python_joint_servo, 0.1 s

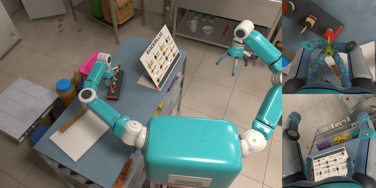R joints 116 55 -69 78 -62 116 146, 440 -205 435, 0 0 -100, 0 100 0, 126, tips 0 -73 123, 72 0 123, 0 72 123, -72 0 123. L joints 65 76 -55 72 -89 94 -90, 506 512 154, 1 -1 -100, -19 -98 1, 18, tips 0 15 123, 16 0 123, 0 -16 123, -15 0 123. Torso joints 481. Base. Camera -491 124 1313, 61 11 -78, 12 -99 -5
right.servo_j([2.025, 0.966, -1.197, 1.355, -1.085, 2.017, 2.548])
right.gripper.move(0.126)
right.move_thumb(0.000, -0.073, 0.123)
right.move_index(0.072, 0.000, 0.123)
right.move_middle(0.000, 0.072, 0.123)
right.move_ring(-0.072, 0.000, 0.123)
left.servo_j([1.140, 1.320, -0.961, 1.259, -1.549, 1.647, -1.577])
left.gripper.move(0.018)
left.move_thumb(0.000, 0.015, 0.123)
left.move_index(0.016, 0.000, 0.123)
left.move_middle(0.000, -0.016, 0.123)
left.move_ring(-0.015, 0.000, 0.123)
torso.move(0.481)
base.move(0.000, 0.000, 0.000)

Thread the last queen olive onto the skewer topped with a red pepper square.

left.servo_j([1.107, 1.310, -0.967, 1.267, -1.557, 1.608, -1.572])
left.gripper.move(0.003)
left.move_thumb(0.000, 0.004, 0.117)
left.move_index(0.001, 0.000, 0.115)
left.move_middle(0.000, 0.001, 0.115)
left.move_ring(0.001, 0.000, 0.114)
